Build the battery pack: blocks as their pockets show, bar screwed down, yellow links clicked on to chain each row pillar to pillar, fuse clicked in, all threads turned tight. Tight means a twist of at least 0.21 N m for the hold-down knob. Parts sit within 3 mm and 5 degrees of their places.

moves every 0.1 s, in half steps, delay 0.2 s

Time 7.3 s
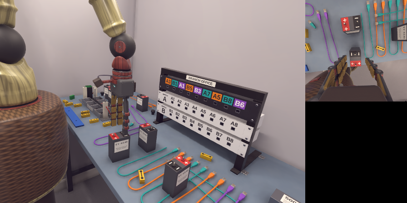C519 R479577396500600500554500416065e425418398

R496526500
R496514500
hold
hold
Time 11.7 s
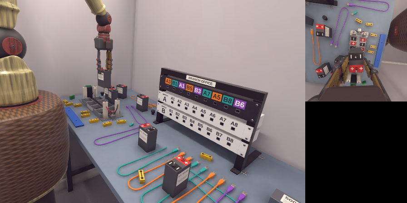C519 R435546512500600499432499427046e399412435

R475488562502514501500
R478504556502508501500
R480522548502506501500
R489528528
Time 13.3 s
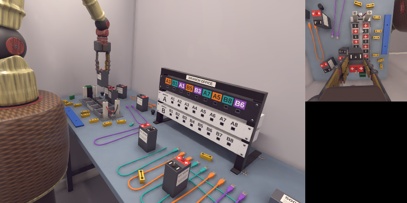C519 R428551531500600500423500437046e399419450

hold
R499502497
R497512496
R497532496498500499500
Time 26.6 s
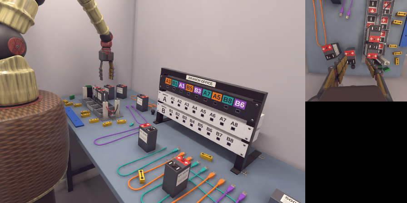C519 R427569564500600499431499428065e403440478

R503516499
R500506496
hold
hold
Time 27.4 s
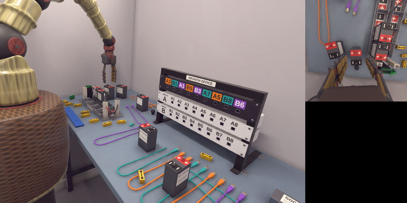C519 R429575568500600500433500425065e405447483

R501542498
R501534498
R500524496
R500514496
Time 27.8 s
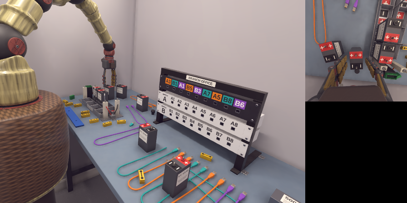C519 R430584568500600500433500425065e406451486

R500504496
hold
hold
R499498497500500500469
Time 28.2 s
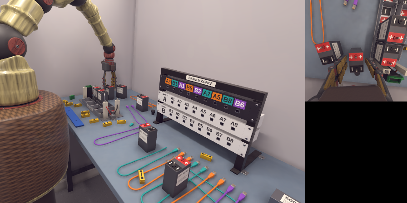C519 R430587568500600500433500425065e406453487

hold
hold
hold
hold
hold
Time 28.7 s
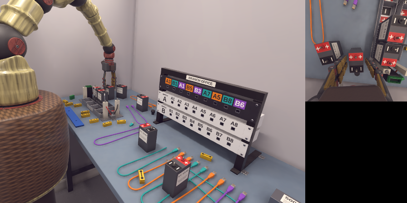C519 R429587568500600500433500425062e406453487

hold
hold
hold
hold
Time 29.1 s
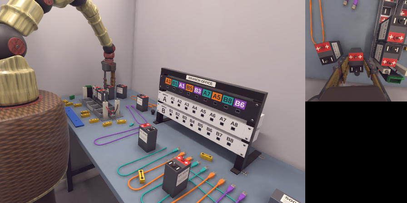C519 R429587568500600500433500425047e406453487

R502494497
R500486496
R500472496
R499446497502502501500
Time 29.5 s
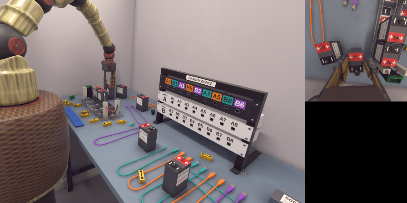C519 R430587568500600500433500425046e406453487

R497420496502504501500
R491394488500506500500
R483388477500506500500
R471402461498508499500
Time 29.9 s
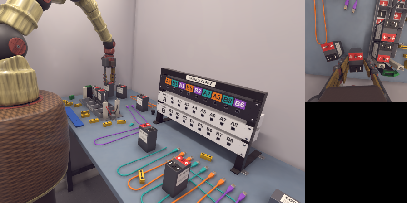C519 R429577568500600501432500427047e405448484

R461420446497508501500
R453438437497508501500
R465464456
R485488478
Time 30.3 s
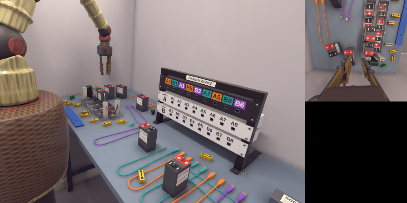C519 R423558560500600501428501430034e401435473

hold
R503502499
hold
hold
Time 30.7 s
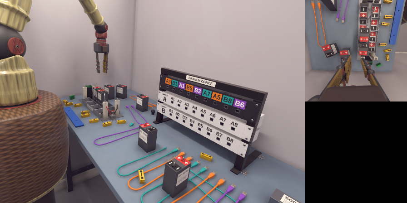C519 R420555556500600500427500431034e398430468

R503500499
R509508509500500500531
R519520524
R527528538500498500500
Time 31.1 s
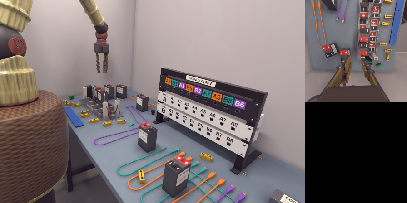C519 R420556556500600500427500431034e398430469

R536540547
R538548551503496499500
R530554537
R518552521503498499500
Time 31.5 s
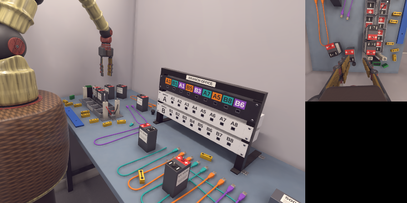C519 R426563565500600499428499431050e402438476

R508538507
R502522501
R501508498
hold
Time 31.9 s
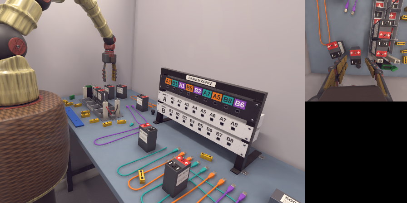C519 R429573570500600500429500430065e405447483

hold
hold
R499504497
R499512497
R501528498
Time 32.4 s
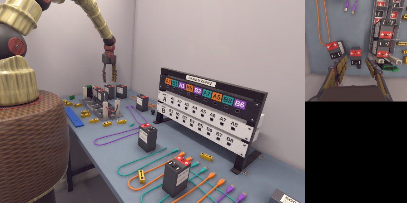C519 R430574570500600500429500430065e405448484

R503540499
R502544497
R500536496
R499522497
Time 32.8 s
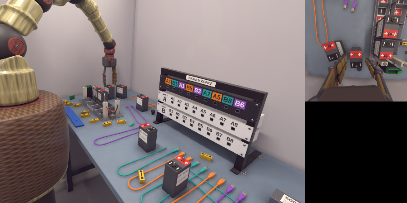C519 R430581570500600500429500430065e406451486

R498514495
R500506496
hold
hold
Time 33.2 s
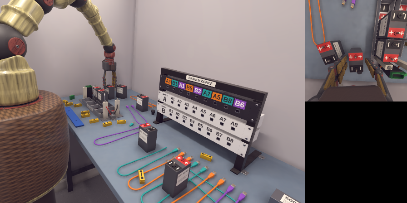C519 R430587570500600500429500430065e406454488

R499496497500498500469
hold
hold
hold
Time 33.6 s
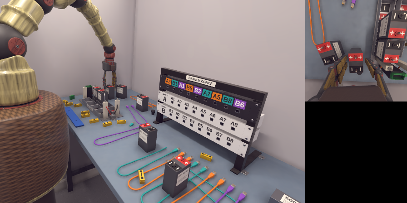C519 R430587570500600500429500429065e406455488

hold
hold
hold
hold
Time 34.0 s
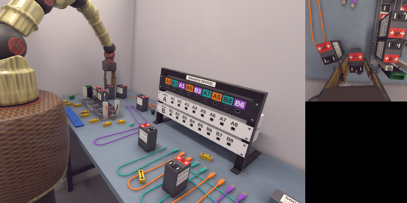C519 R430587570500600500430500429047e406455488

hold
hold
R499494497
R499486497
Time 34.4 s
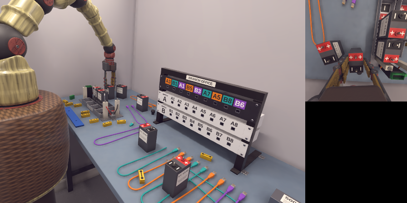C519 R430587570500600500429500429046e406455488

R499472497
R500446496502502501500
R498420492
R490396481500504500500
R481388473500504500500
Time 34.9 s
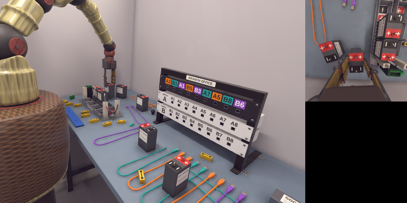C519 R429582570500600500429500430046e406452486

R468392459500506500500
R458408444500506500500
R449426431500506500500
R442442420500504500500
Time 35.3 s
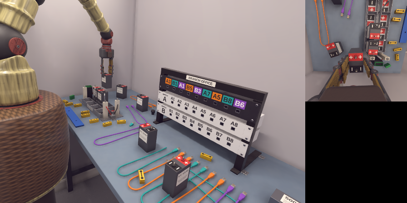C519 R425562564500600500427500432046e402439477

R437462412497506501500
R435476411497506501500
R435488416
R442500422499504502500
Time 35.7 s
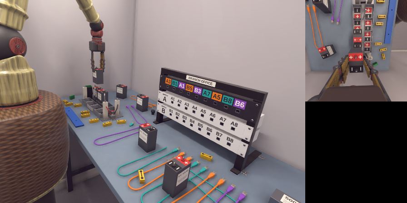C519 R413553548501600501424501435046e395426462

R457520442
R475540463
R489556483
R497562494
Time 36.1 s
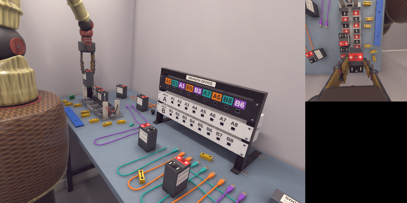C519 R402556534500600501422500437046e390420452

R499560497
R499552497
R500538496
R500524496
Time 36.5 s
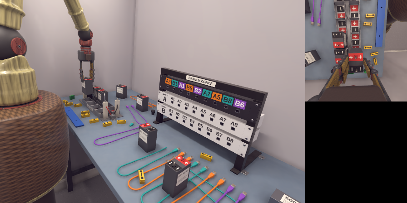C519 R401570534500600500423500437046e390425458

hold
R500498496
hold
hold
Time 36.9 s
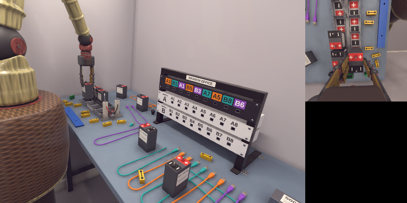C519 R401575533500600500423500437046e391428462

R502502497498500499500
R502510497
R501520498
R501522498
R500524496
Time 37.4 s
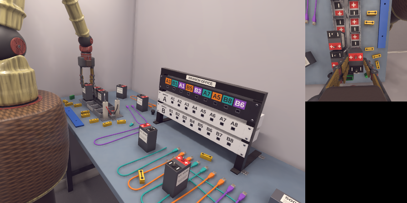C519 R401578533500600499423499437046e391429464

R500522496
R499518497
R499514497
R499506497
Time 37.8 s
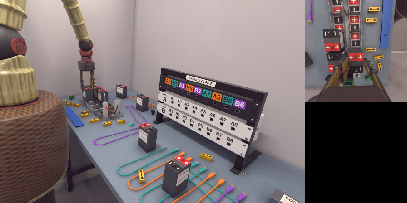C519 R402584533500600499423500437046e391432467

hold
hold
R502500497500500500510
R502500497500500500509
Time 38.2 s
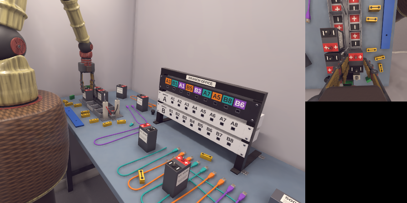C519 R401586533501600499423500437046e391434468

hold
hold
hold
hold
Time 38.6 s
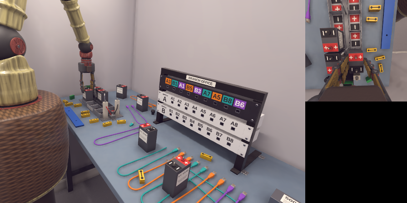C519 R402586533500600499423500437053e392434469

R497492496
R497482496
R499466497
R502448497
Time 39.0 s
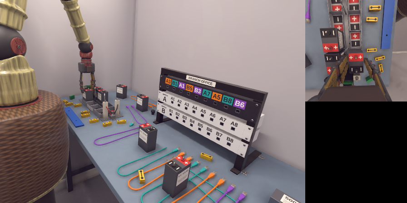C519 R401586533500600499423500437056e391434469

R514436508500500500509
R533432527500496500500
R553444548499492502500
R568468563499486502500
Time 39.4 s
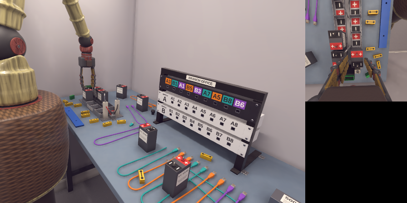C519 R403576535501600500423500437056e391430464

R578486570500484500500
R579492571501484498500
R579488569503484499500
R579486569503482499500
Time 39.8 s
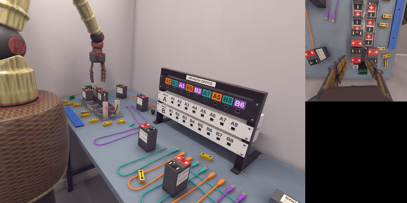C519 R417570548500600499429499430065e397432469

R579488569503482499500
R579490571503484499500
R579492571503484499500
R579490569503484499500
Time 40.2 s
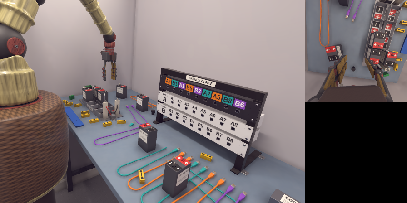C519 R433568563500600499438499421065e405441477

R570502559501486498500
R553520545501490498500
R531532526503494499500
R515528510504496497500
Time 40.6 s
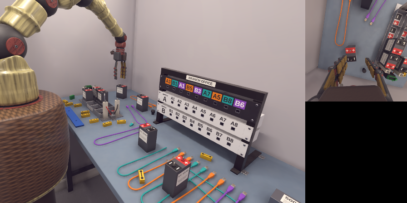C519 R449569577499600499447499415065e414453486

R503514499
R498504495
R499498497
hold
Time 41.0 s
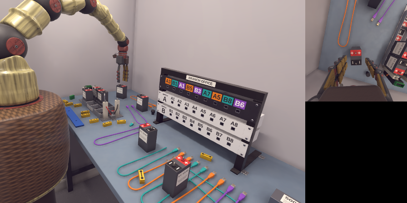C519 R451574580500600500449500414065e416460490

hold
hold
hold
R498492495
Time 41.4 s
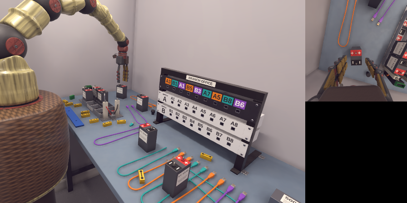C519 R452575580500600500449500414065e416460490

hold
hold
hold
hold
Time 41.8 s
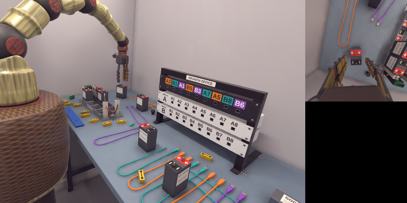C519 R451574580501600500449501414065e416460490

R500504496
R500514496
R500530496
R501540498499502502500
R501542498
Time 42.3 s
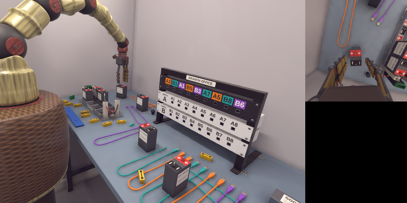C519 R451577580500600500449500414065e416461490

R501536498
R499522497
R498514495
hold
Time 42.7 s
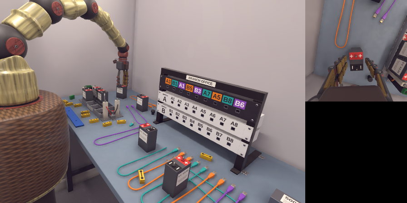C519 R452585580500600499448499415065e418466492

R500500496
hold
R500496496501500498469
hold
hold
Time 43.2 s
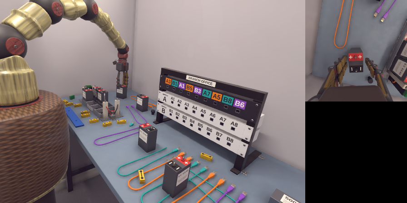C519 R451587580500600500448499415065e418467493

hold
hold
R501496498
hold
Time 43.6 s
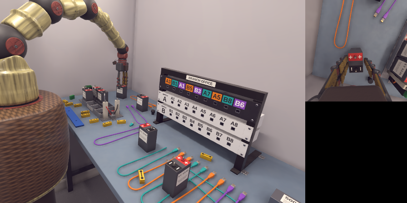C519 R451587580501600500448500415051e417467493

hold
hold
hold
R499492497
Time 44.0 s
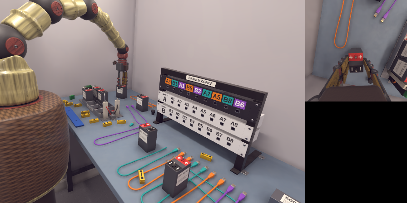C519 R452587580500600500448500415046e417467493

R499482497
R498462495
R498432492502502501500
R492408482502506501500
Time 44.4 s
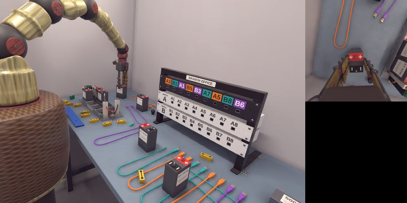C519 R451587580500600499448500415046e417466492

R483392468500510500500
R472394452500512500500
R462404440500514500500
R453426424499514502500
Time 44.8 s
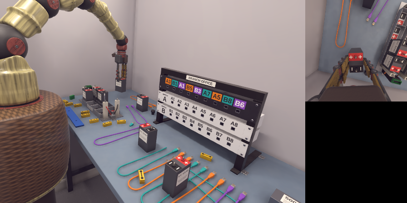C519 R449570576500600500444500417046e415455487

R449446415497514501500
R444462407497514501500
R443472404497514501500
R441476404499514502500
